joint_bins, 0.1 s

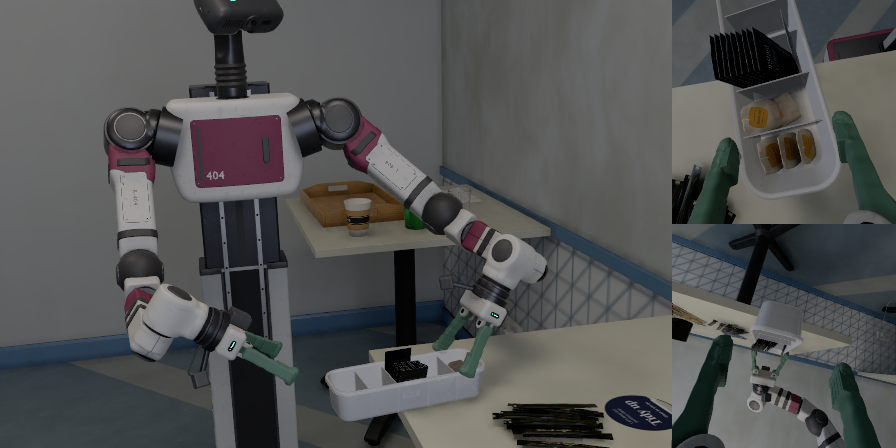R joints 32 2 56 -121 87 -92, 460 28 110, -10 81 -57, -99 -12 0, 100. L joints 19 44 52 -106 89 -106, 431 342 65, 7 -54 -84, -99 -12 0, 95. Torso joints 767. Camera 1621 -69 640, -95 17 -25, 18 98 -4

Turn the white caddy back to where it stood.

128 128 128 128 128 128 255 118 132 138 134 124 135 222 128
